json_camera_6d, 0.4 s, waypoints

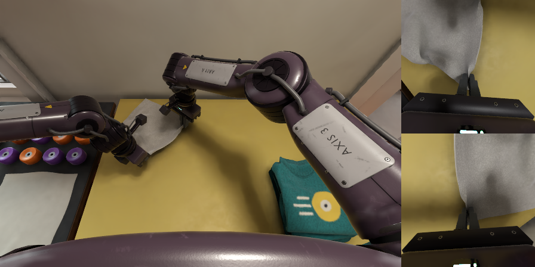R -64 -39 753, -8 56 82, -77 -56 30, 4. L -197 81 660, 13 36 92, 78 54 -32, 4. Base. Head 0 56. Camera 1415, 0 -55 -83
{"right": {"position": [-0.064, -0.039, 0.753], "rotation": [-0.630, 0.609, -0.482, -0.772, -0.558, 0.303], "gripper": 0.004}, "left": {"position": [-0.197, 0.081, 0.660], "rotation": [0.614, -0.761, 0.207, 0.778, 0.539, -0.323], "gripper": 0.004}, "base": [0.000, 0.000, 0.000], "head": [0.000, 0.979]}

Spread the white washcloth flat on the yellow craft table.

{"right": {"position": [-0.037, -0.059, 0.705], "rotation": [-0.757, 0.491, -0.432, -0.647, -0.655, 0.389], "gripper": 0.000}, "left": {"position": [-0.190, 0.045, 0.632], "rotation": [0.753, -0.632, 0.185, 0.647, 0.658, -0.385], "gripper": 0.000}, "base": [0.000, 0.000, 0.000], "head": [0.000, 0.978]}
